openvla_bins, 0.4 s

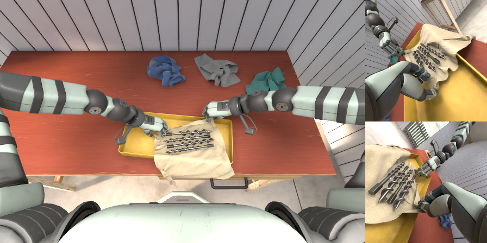R 98 -11 675, -24 31 92, -97 -16 -20, 0, tips 11 37 102, 18 40 105, 3 41 106, -11 38 102. L -101 51 685, 1 46 89, -100 6 -3, 33, tips 13 -17 105, 18 -62 106, 3 -62 105, -11 -63 102. Base. Head 0 62. Camera 1514, 0 -47 -88

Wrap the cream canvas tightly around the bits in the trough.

128 128 128 128 128 128 0 128 128 128 128 128 128 128 128 128 128 128 128 128 133 136 128 128 128 102 128 128 128 128 128 128 128 128 128 128 128 128 128 128 128 128 128
